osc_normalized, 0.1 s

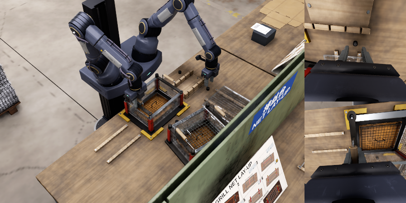R 377 -219 165, 0 -1 -100, -1 100 -1, 15. L 496 239 64, 0 0 -100, 0 100 0, 40. Base. Camera 1244 -926 1430, -48 46 -75, 71 70 -4

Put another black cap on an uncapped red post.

[0.001, 0.002, -0.007, 0.000, 0.000, 0.000, 0.99, 0.000, 0.000, 0.000, 0.000, 0.000, 0.000, 0.27, 0.000, 0.000, 0.000]
